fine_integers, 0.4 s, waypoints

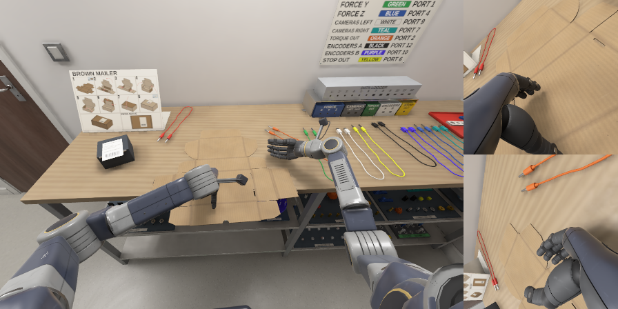R 679 -223 975, 35 93 -3, 58 -24 -78, 52, tips 15 14 124, 21 81 126, 4 81 126, -12 81 122, -28 83 109. L 504 23 914, 1 0 -100, -100 1 -1, 96, tips 15 12 123, 21 -106 124, 4 -107 125, -13 -107 122, -28 -104 102. Base. Head -5 44. Camera 115 -8 1470, 71 -6 -70, -9 -100 0
67865,-22265,97505,-16352,-2588,-8014,5225,1527,1350,12430,2086,8073,12569,414,8077,12561,-1240,8098,12173,-2750,8277,10916,50435,2289,91424,-21996,22297,-136,9600,1509,1216,12302,2097,-10560,12418,406,-10663,12513,-1252,-10688,12155,-2813,-10439,10221,0,0,0,-887,7678

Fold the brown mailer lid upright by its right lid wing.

69526,-22252,96304,-16331,-2624,-8041,5215,1524,1403,12435,2090,8115,12557,419,8121,12558,-1246,8167,12168,-2759,8248,10949,50615,2200,89251,-21454,21759,-1232,9600,1506,1198,12309,2093,-10467,12454,400,-10682,12526,-1252,-10691,12154,-2813,-10437,10222,16,0,2,-887,7678
